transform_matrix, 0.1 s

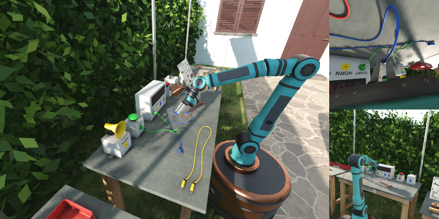R 548 225 98, 42 51 -75, -78 63 0, 11. Camera 291 1038 618, 34 -79 -51, -91 -41 1
matrix: -0.476 -0.775 0.416 0.548 -0.580 0.632 0.514 0.225 -0.661 0.004 -0.750 0.098; gripper: 0.011

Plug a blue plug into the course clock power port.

matrix: -0.566 -0.634 0.528 0.571 -0.466 0.774 0.430 0.191 -0.680 -0.003 -0.733 0.096; gripper: 0.000
